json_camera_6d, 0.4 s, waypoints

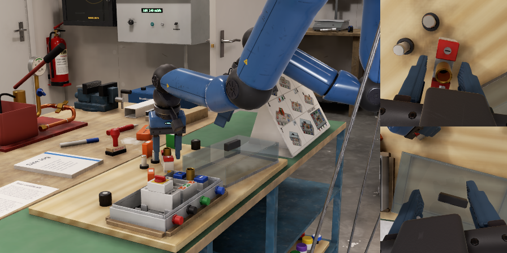R 89 -21 1443, -37 88 30, 25 -22 94, 65. L -64 76 1486, -2 89 45, 99 -5 14, 47. Base. Camera 498, -1 -97 -25
{"right": {"position": [0.089, -0.021, 1.443], "rotation": [-0.896, -0.421, 0.142, 0.251, -0.217, 0.943], "gripper": 0.065}, "left": {"position": [-0.064, 0.076, 1.486], "rotation": [-0.148, -0.451, 0.880, 0.989, -0.048, 0.142], "gripper": 0.047}, "base": [0.000, 0.000, 0.000]}

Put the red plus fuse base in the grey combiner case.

{"right": {"position": [0.089, -0.021, 1.442], "rotation": [-0.896, -0.421, 0.142, 0.251, -0.217, 0.943], "gripper": 0.065}, "left": {"position": [-0.064, 0.087, 1.493], "rotation": [-0.148, -0.454, 0.879, 0.989, -0.047, 0.142], "gripper": 0.047}, "base": [0.000, 0.000, 0.000]}
